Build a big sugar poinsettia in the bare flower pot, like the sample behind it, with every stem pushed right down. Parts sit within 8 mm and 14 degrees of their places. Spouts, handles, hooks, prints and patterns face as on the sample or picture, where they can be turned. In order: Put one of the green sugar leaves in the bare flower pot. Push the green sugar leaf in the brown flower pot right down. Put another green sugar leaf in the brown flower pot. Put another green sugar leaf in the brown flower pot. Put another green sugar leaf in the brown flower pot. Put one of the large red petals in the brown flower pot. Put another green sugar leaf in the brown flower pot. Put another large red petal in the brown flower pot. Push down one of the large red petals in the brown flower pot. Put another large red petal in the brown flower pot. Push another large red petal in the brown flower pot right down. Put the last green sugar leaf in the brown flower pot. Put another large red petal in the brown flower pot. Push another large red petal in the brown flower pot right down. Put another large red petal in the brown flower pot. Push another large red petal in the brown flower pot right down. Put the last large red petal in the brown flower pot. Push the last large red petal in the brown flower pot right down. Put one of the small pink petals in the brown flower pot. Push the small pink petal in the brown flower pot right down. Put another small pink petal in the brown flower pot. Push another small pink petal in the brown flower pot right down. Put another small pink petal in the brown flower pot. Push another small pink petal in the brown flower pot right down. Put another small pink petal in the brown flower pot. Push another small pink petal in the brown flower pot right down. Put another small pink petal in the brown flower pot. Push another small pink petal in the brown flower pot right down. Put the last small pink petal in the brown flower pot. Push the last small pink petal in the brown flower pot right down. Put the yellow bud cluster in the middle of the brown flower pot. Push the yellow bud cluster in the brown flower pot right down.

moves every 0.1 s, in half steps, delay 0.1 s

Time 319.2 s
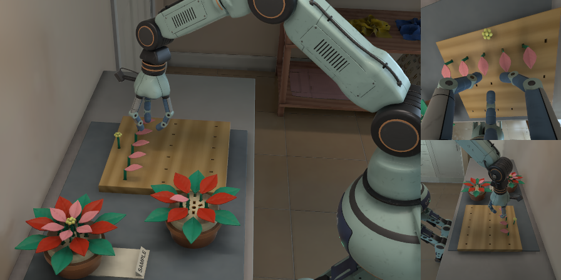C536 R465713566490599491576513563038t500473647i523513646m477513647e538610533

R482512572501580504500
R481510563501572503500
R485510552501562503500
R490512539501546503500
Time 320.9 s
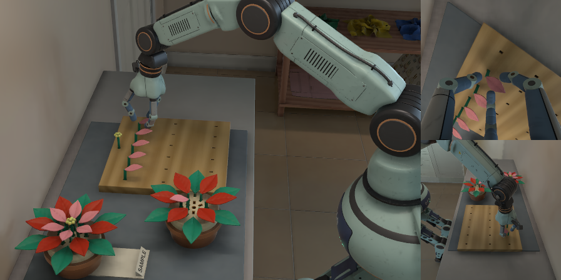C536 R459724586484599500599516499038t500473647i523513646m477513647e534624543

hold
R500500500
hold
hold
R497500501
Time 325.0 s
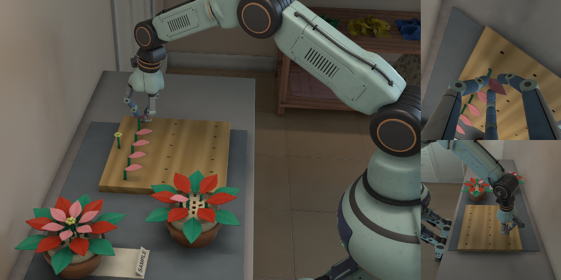C536 R459720587484599500599516498021t500487646i518511646m482511646e534623542

R500480500
R501462496500494500500
R503446491500484500500
R511440474500458500500
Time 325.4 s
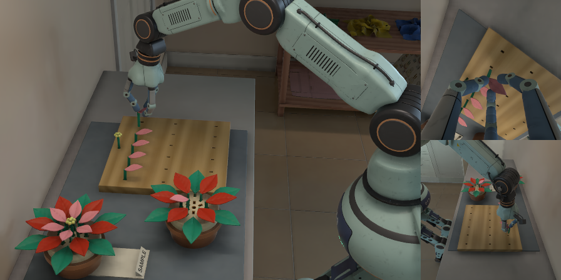C536 R459713586484599500599516502021t500487646i518511646m482511646e535620542

R517444459500434500500
R520454450500422500500
R518468449499418497500
R518480449499416497500
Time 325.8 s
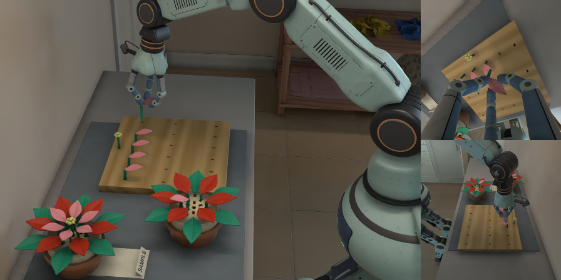C536 R463702577486599493586516548021t500487646i518511646m482511646e539611538

R517488447498416499500
R516488444500416500500
R516490444500418500500
R514490443498416499500
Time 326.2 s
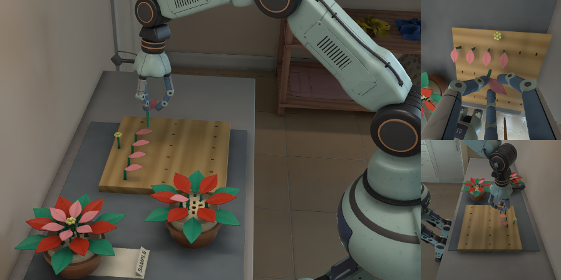C536 R467699565493599486541515590021t500487646i518511646m482511646e541607534

R514490443498416499500
R515488442498416499500
R516488440499416497500
R514490437501416498500
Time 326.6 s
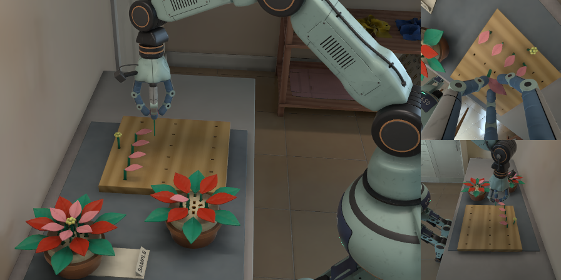C536 R471697552503599484480516597021t500487646i518511646m482511646e541604528

R514490437500418500500
R515488435498416499500
R516488433499416497500
R516488431499416497500
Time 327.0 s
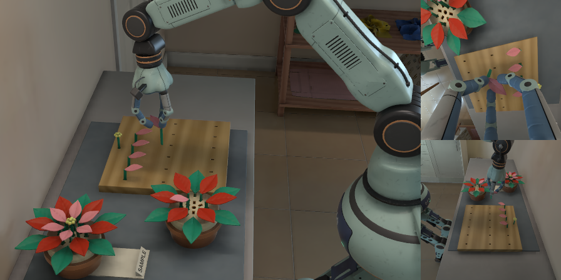C536 R475694539512599489427516566021t500487646i518511646m482511646e542600520

R519488430498416499500
R521490431500418500500
R523490432500418500500
R523492432501418498500
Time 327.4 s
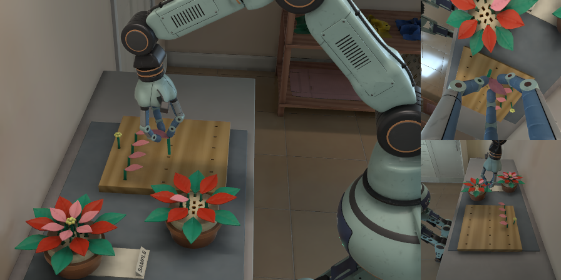C536 R479692524516599499402516510021t500487646i518511646m482511646e546595512

R525494432501418498500
R525498430498418499500
R528500429498416499500
R529504432501418498500
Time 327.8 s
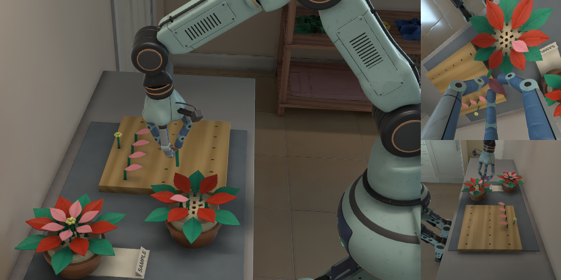C536 R485691509515599509415517451021t500487646i518511646m482511646e551590504

R531506432501418498500
R530506434500418500500
R531510437498420499500
R529524444498428499500
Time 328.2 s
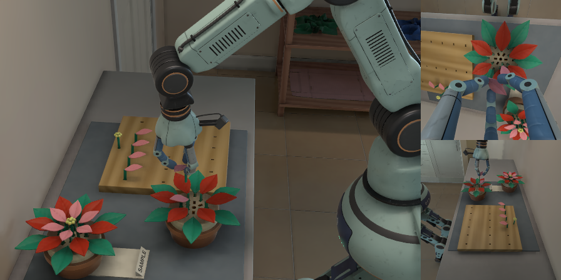C536 R492693495507598516460518410021t500487646i518511646m482511646e559585497

R522538457500442500500
R514544473500462500500
R507538486500482500500
R504522495
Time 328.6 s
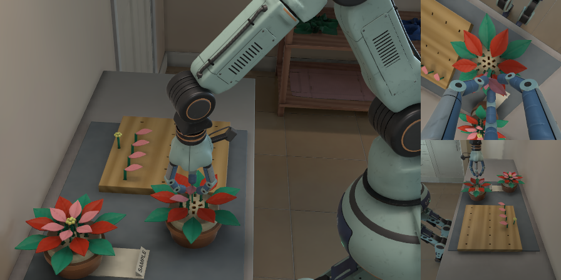C536 R496701487501598518496518402021t500487646i518511646m482511646e561584494

hold
R500500500498500499500
hold
hold
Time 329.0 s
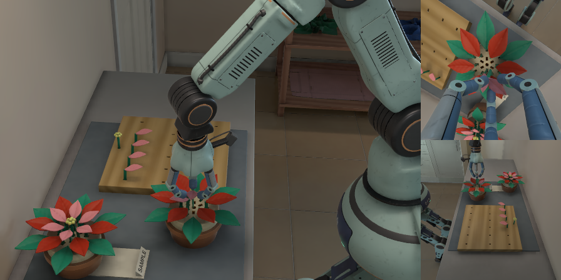C536 R496702487501598517497517402021t500487646i518511646m482511646e559585494

R502512501
R504522499500498500500
R503518499
R498510499497498501500
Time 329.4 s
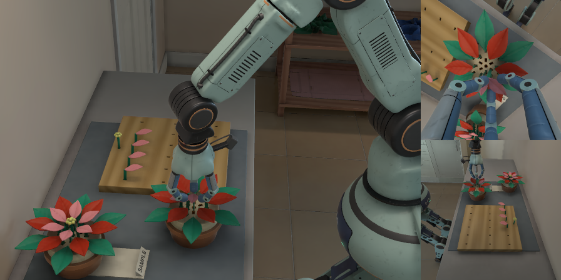C536 R497705487501598517498517402021t500487646i518511646m482511646e558585493

R499506502496496501500
R501506503494496500500
R501504504487496500500
R500502506482496502500
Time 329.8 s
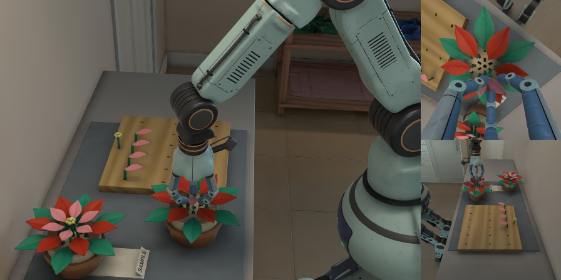C536 R497707487500599513500513401021t500487646i518511646m482511646e558586494

R501502504487498502500
hold
R500500500
hold
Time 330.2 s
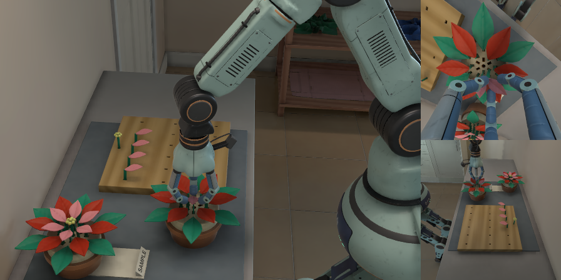C536 R497707488500600505501505400021t500487646i518511646m482511646e559585496

hold
R500502500504500501500
hold
R500502500496500501500
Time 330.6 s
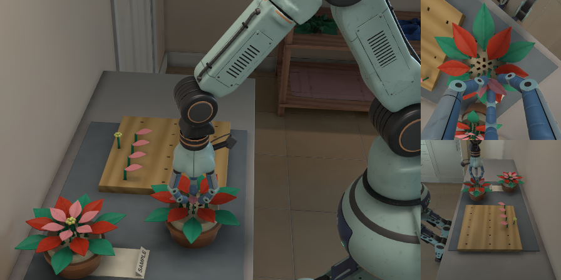C536 R497707488499600507501507400021t500487646i518511646m482511646e559585496

R499504502485500501500
R501506504481500499500
R500508506483500500500
R500508506487500500500t500502501i500499501
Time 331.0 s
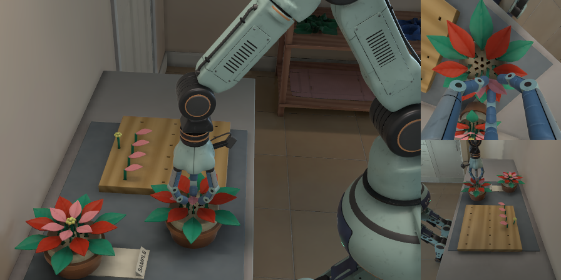C536 R497708488499600497502497400021t500488646i518511646m482511646e559585498

R501506503494500500500t500503500i500499500
R500506500497500501500t500502500
Rt500501500i498499499
Rt500499501m503498499
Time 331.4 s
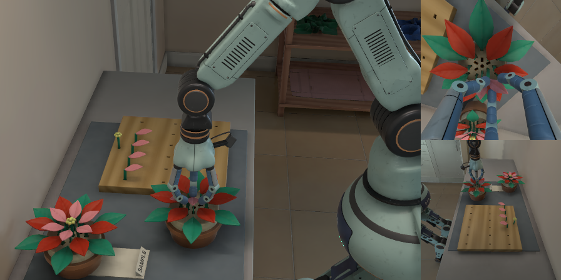C536 R497708488498600492502492400020t500490646i519511647m482513646e559585499

Ri499500500
R501504498m502498499
R501502498t500499500m501500500
R501500498i501500500m499501500
R501498492505500498500t500497500i503502500m497502500
R501498485511502498500t500495500i505503500m496503500
R499498478518504498500t500485500i505503500m493504500
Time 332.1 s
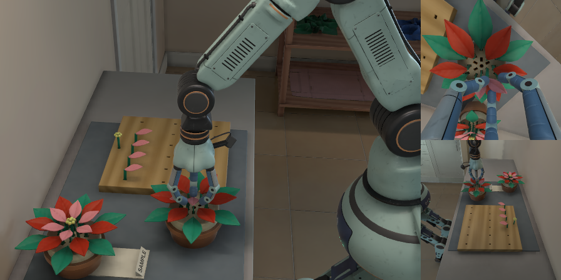C536 R497708487499600495501495400025t500487647i521512647m480514647e559585499

R499498474522504497500t500485499i501501500m496501500
R499502474520504499500i499499500m500498500
R499504480515504499500t500498500
R499502491509504499500
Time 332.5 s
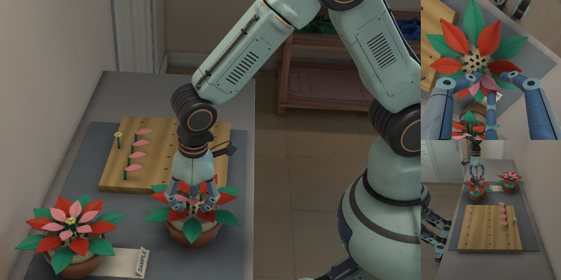C536 R497708483500600510498510400040t500472646i523513647m476515647e557586494

R499500497504502499500
Rt500501500m501499500
Rt500501500
R500500500497500501500t500504500i494497499m504497500
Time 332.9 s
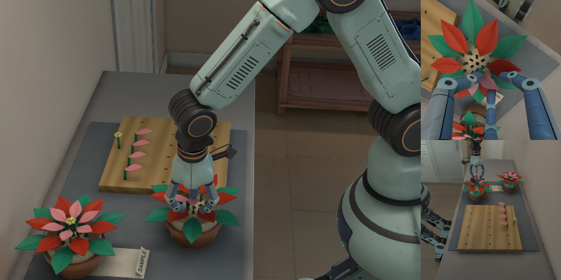C536 R497708482501599513497513401036t500474646i523513647m478513647e556587492

R501498509489500502500t500504500m504497500
R500496517480500501500t500499500m504497500
R500498513485500501500t500502500i497498499m504498499
R501500504t500507498i492495497m509495496
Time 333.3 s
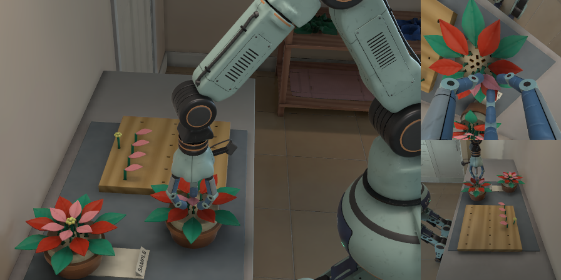C536 R497707484500600504497504400028t500476646i517510646m482510647e558586495

R499502502t500505500i500500501m501499500
Rt500503499i496498499m504498499
R500504500502500501500t500504498i495497497m506497497
R501506498504500501500t500503498i495497497m506497497
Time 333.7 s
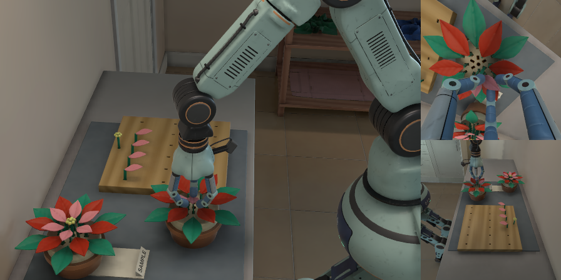C536 R497708485500600503497503400021t500480646i515509646m485509646e558585496

R501508498t500505498i493496497m508495497
R501508498t500506498i493496497m508495497
R499510497501500498500t500507498i492495497m509495497
R499510496503500499500t500508497i492495496m509495495
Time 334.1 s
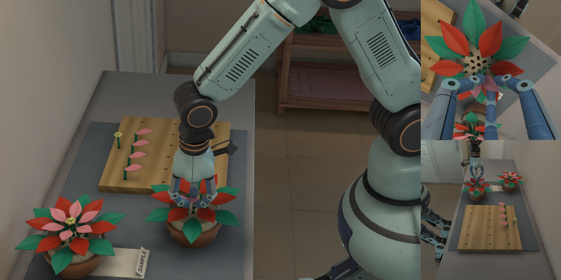C536 R497708485499600505497505400016t500480645i512507645m488507645e558586495

Rt500509497i492495496m508495495
R499508497t500510496i492495495m508494494
R499506502492500499500t500507498i496497497m505496497
R501506504487500500500t500504499i500499500m500499500
